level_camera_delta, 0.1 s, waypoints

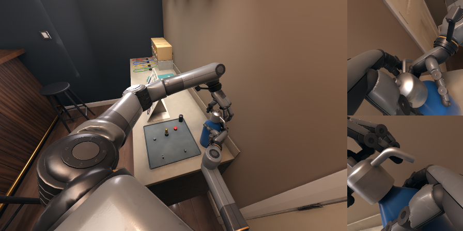R 238 514 443, -17 21 96, 98 -1 18, 80, tips 28 -7 124, 27 85 125, 6 94 124, -17 93 121. L 234 432 447, 1 100 0, -69 1 73, 90, tips 21 6 123, 29 -101 125, 6 -101 125, -13 -40 67. Base. Head 36 44. Camera 691, 0 70 72, 100 0 0

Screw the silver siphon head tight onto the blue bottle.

R502517499498496501486t492541501i498473496m500485499r501493501 L502502502499498500486t486495500i500501500m500500500r500500500 B500500500 E500500
